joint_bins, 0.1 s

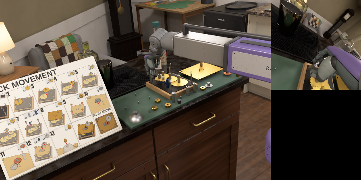R joints -31 91 192 -19 -57 33, 744 371 79, 3 2 -100, 100 6 3, 24, tips 14 29 122, 23 68 123, 6 67 123, -9 30 75, -18 30 66. Torso joints 710. Base. Camera -411 626 599, 88 -13 -45, -21 -97 -12

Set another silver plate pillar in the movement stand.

128 128 128 128 128 128 65 128 128 128 128 128 128 128 128 128 128 128 128 128 129 130 128 128 128 128
